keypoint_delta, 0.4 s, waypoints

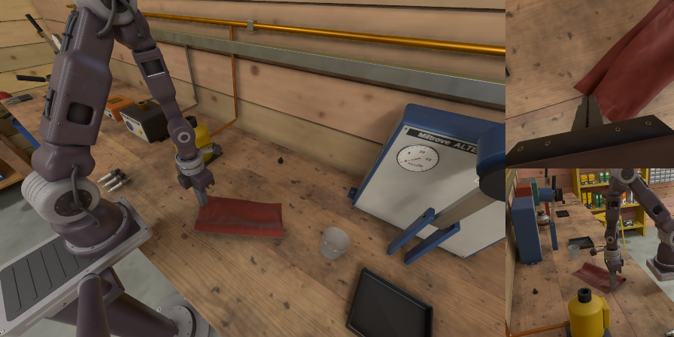R -162 502 376, 2 100 -3, 77 -3 -64, 2. Camera 531, 0 69 73, 100 0 0

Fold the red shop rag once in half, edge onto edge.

R493502552534497468525491472
